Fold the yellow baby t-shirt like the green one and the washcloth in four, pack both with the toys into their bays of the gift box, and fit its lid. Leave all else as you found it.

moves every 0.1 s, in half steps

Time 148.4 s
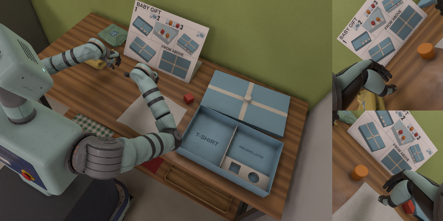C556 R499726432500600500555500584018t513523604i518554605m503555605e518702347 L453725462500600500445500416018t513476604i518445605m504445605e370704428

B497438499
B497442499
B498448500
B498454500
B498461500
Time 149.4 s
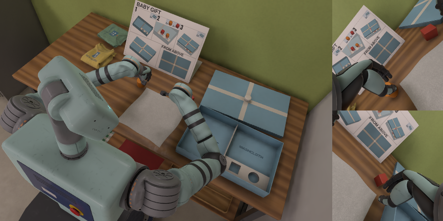C556 R535726410500600500555500584018t513523604i518554605m503555605e553702326 L489725440500600500445500417018t513476604i518445605m504445605e405704407

R496500502 L498502500 B500500500
R500506500500498500500 L504508500
R504514500 L508514500500498500500
R506520502500498500500 L510518501500496500500
R502522502 L508522500
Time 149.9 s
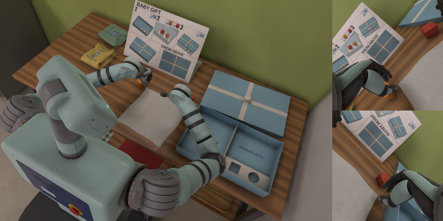C556 R535729411500600500554500584018t513523604i518554605m503555605e553703325 L490729441500600500446499416018t513476604i518445605m504445605e407705406

R500522502500498498500 L506524502500498498500
R500522502 L502522500500498498500
R500522500 L500522498
R500522500 L502524498500498500500
R500524500 L500524498
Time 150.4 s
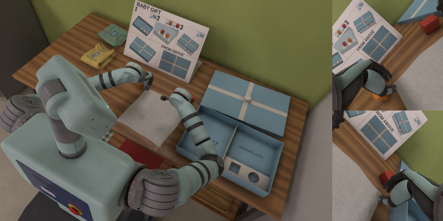C556 R536736412501600500553500585018t513523604i518554605m503555605e552705324 L491736441500600499448500415018t513476604i518445605m504445605e408708404

R500524498 L500524498500498500500
R500522498 L500522498502498500500
R500518498 L498516498
R500512498 L498510498
L500504498
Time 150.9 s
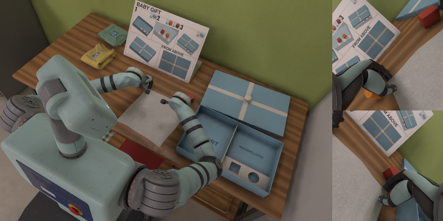C556 R536742412501600500553500585018t513523604i518554605m503555605e551707323 L491742441500600500449500414018t513476604i518445605m504445605e407709403

hold
hold
R498500498 L498498498500498500500
R500502498 L498500498
R500502498500498502500 L500500498
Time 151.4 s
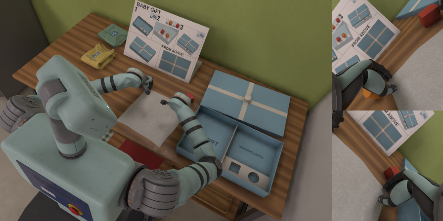C556 R536743412500600500553500585018t513523604i518554605m503555605e551707323 L492743441500600500449500414018t513476604i518445605m504445605e408710402

R500500496 L500500498
hold
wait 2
R498498500 L498498498
R498500500
L498500498
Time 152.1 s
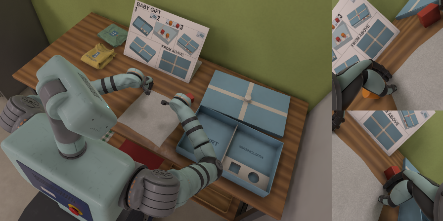C556 R536744412500600500552500585018t513523604i518554605m503555605e551707322 L492744441500600500449500414018t513476604i518445605m504445605e408710402

R500500498
hold
R498500498 L500500500
Rt500501500 L500502500
R500502498
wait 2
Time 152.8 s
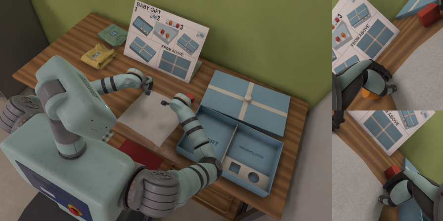C556 R536744412500600500552500585018t513524604i518554605m503555605e551707322 L492744441500600500449500414018t513476604i518446605m504445605e408710402

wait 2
Rt500505500i500496500m500495500 Lt500496500i500504500m500504500
hold
Ri500496500 Lt500496500i500504500m500504500
Rt500505500i500496500m500495500 Lt500496500i500504500m500504500
Rt500505500i500495500 Lt500496500i500504500m500504500
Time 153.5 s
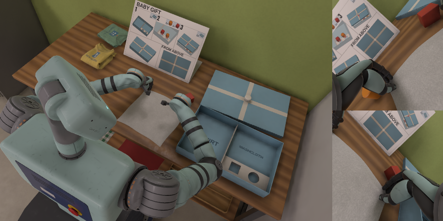C556 R536744412500600500552500585008t513528605i518550605m503549605e551707322 L492744441500600500449500414009t513472605i518450605m504450605e408710402

Rt500505500i500495500m500495500 Lt500496500i500505500m500504500
Rt500506500i500495500m500495500 Lt500495500i500506500m500504500
R500500498t500507499i500494500m500495500 Lt500494500i500506500m500504501
Rt500508499i500494499m500495500 Lt500494499m500504500
R500502500t499508499i500493498m500494500 Lt500493499i500502499m500505500
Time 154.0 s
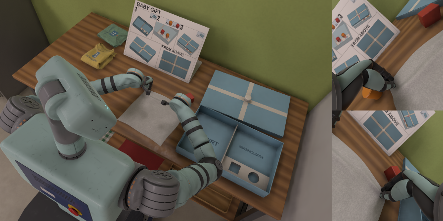C556 R536744412500600500552500585000t513532605i518544606m503544606e551707322 L492744441500600500449500414001t513468605i518454607m504455606e408710402

Rt499505499i499497499m500497499 L498502498t500493500m500506500
Rt500510497i499494498m500497498 Lm500505500
Rt501516494i499492497m501495497 Lt500494500m500504500
R500500498t501518493i499490496m501494497 Lt500492498i499507499m500503499
R500500498 Lt500487496i499511497m500505498
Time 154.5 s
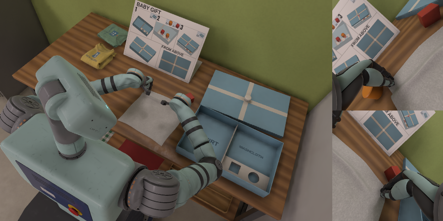C556 R536744412500600500552500585000t513535605i519540605m504542606e551707322 L492744441500600500449500414000t513462605i518455606m503461606e408710402

Rm500494497 Lt501483494i499514496m501506497
hold
R500502498 Lt502483494i498513495
Rm501494497
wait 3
R500498496 L498496498
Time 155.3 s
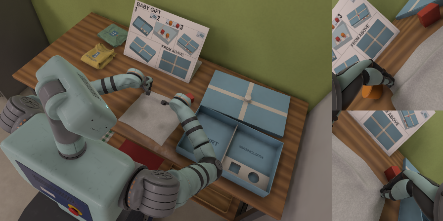C556 R536744412500600500552500585000t512535605i519539605m503542605e551707322 L492744441500600500449500414000t512462605i519458605m505463605e408710402

R500494496 L498492498
R498490496 L498488496
R498486496 L498486496
R498484496 L498486496
R498484496 L498484496
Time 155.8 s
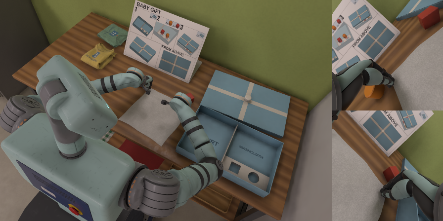C556 R536742411500600500552500585000t512538604i519539605m503539604e552707322 L492742441500600500449500414000t513462605i519458606m505463605e408710402

R498488496 L498486496t500501500i499501500m499495501
R498490496500502500500 L498490498
R498492498 L498494498m499496500
Rt501499500i498502501m500503501
Lt500500499
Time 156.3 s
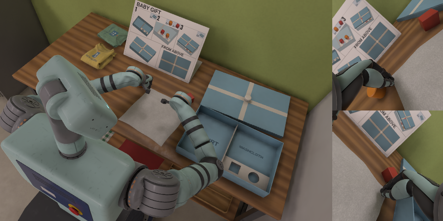C556 R536740411500600500553500585000t512537604i519540605m503539604e552707322 L491740441500600500449500414000t513463605i518456606m504461604e408709403

Rt501500500 Lt500499499
Rt500503499i500498499m500501500
Rt501504499i500497499m500499500
Lt500498499i500504499
Rt501504499
Rt500503499
Ri500498499 Lt500499499m499498501
hold
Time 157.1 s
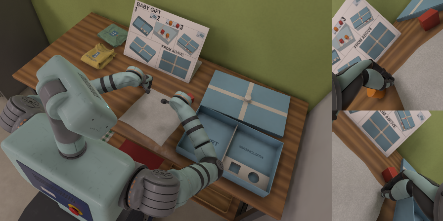C556 R536740411500600500553500585000t512536605i518543606m503541605e552707322 L491740441500600500449500414000t513463604i519456606m503461604e408709403

hold
Lt500498499
Lt500497499
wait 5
Li500502499m501500500
hold
Lt500498499
Lt500498499
Lt500498499i500499500
Li500499500
hold
hold
Lt500497498
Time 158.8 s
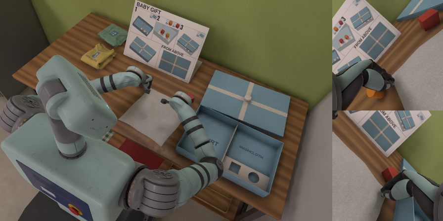C556 R536740411500600500553500585000t512536604i519543605m503541605e552707322 L491740441500600500449500414000t512465604i519459605m504460604e408709403

hold
hold
Lt499497499
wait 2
Li501499500
Rt500499499i500502500m500503500 L500496496t499502499i501495501m499496501
R500498496t500487501i500512502m500512501 Lt499514501i502485503m499487502
Rt500478500i501520501m500521502 L502498496500502500500t499524501i502475502m499479502
R498498496t500477500i500521500m500521500 Lt500523500i501476501m500479500
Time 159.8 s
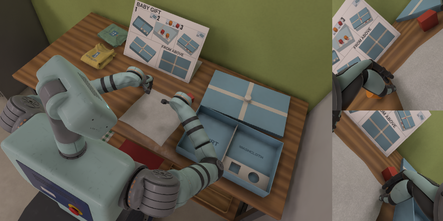C556 R536740410500600500553500585020t512523605i519556607m503555607e552707322 L492740440500600500449500414023t511480604i520443608m503445606e408709403

R498498496i499515499m500515499 L502498496t501515500i500483499m500484499
R500498496 Lt501506500i498492498
Rt501498500i499502499 L502496496
R500496496 L502498496500502500500i498500499
hold
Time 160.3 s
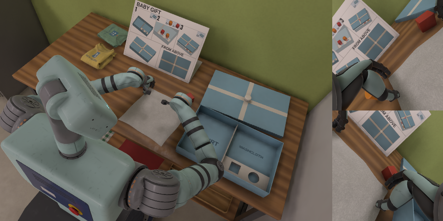C556 R536741410500600500553500585042t512512604i518566605m503566605e552707321 L493741440500600500448500415044t512490604i519432606m503433605e409709402

R500498496 L500496496t501499500m501500500
R500498496502498498500 L502496496
R500498496 Lt501498500i500501499
R500498496500500500500 L500498498
Lt500499500
hold
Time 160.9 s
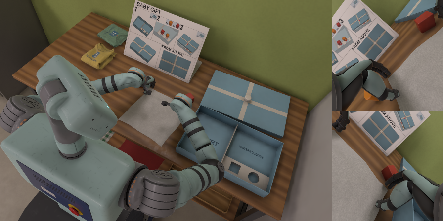C556 R537741409500600500552500585041t513512604i518566605m503566605e553707320 L493741439500600500448500415042t513488604i518433605m504433605e409710402

hold
R498500498 L498500498
R498504498 L498504498
R498506500 L500506498500502498500
R498506500 L500506498
R498506498 L498506498
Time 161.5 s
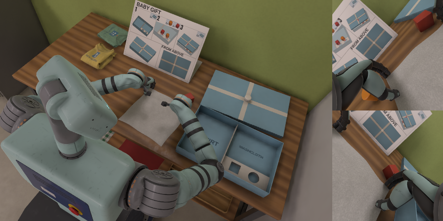C556 R537743409500600500552500585041t513512604i518566605m503566605e552708320 L493743439501600500447500415042t513488604i518433605m504433605e409710402

R498506498 L498506498
hold
R498498500500502500500 L498498498
hold
hold
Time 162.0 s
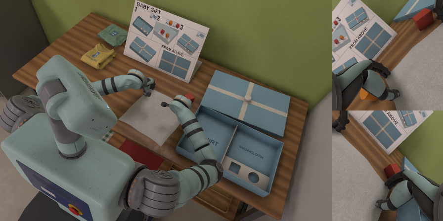C556 R537744410500600500553500585041t513512604i518566605m503566605e552708320 L493744439501600500447500415042t513488604i518433605m504433605e408710402

hold
L498500498
R500500498
L498500498
hold
Rm500501500 L500500500
